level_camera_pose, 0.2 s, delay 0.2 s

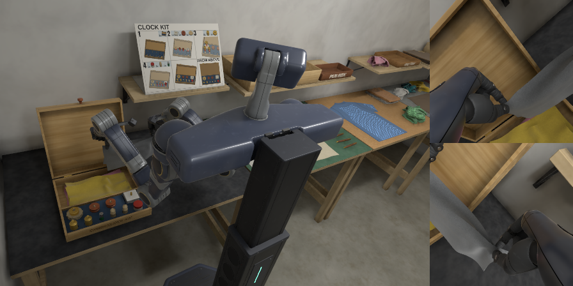R -148 799 1084, -3 100 2, -74 -3 67, 0, tips 16 38 123, 16 55 124, 7 45 63, -10 43 56, -22 42 51. L -325 799 977, -1 100 3, 42 4 -91, 0, tips 15 -44 125, 16 -58 126, 7 -45 63, -10 -42 56, -22 -42 51. Base. Camera 996, 9 59 80, 99 -15 0
R463700521497600502426497567000t500500500i500500500m500500500r500500500l500500500 L419700494499600503542504409000t500500500i500500500m500500500r500500500l500500500 B500500500

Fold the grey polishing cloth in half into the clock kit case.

R450700515495600503424494565000t501506498i501494498m500500501 L405700488497600505543506410000t501488496i502513496
